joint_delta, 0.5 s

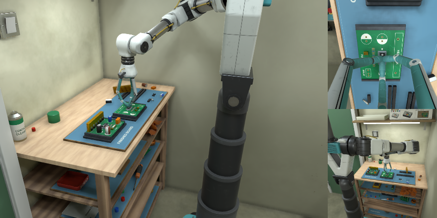R joints 74 55 -105 117 67 -69 97, 472 -236 51, 0 0 -100, 87 -50 0, 0, tips 0 -4 199, 4 4 199, -6 3 199. Torso joints 488. Base. Camera 17 828 567, 23 -88 -42, -96 -27 3

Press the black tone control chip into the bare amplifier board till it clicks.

R497499503494500503494515t500515493i481488491m518490492 B500500500
